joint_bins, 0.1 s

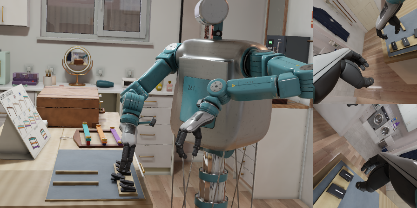R joints 58 -2 -64 65 34 -59 2, 546 90 103, 16 -11 -98, 59 81 1, 35, tips 15 22 125, 24 72 125, 6 72 125. L joints 83 69 -98 132 39 -66 75, 421 264 170, 0 1 -100, -100 2 0, 34, tips 15 -22 124, 23 -72 125, 7 -72 125. Torso joints 410. Base. Camera 1368 1207 530, -64 -75 -15, -77 64 5

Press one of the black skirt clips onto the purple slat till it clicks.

132 126 120 120 137 135 124 93 128 128 128 128 128 128 128 128 128 128 130 128 128 129 129 127 91 128 128 128 128 128 128 128 128 128 127 128 128 128
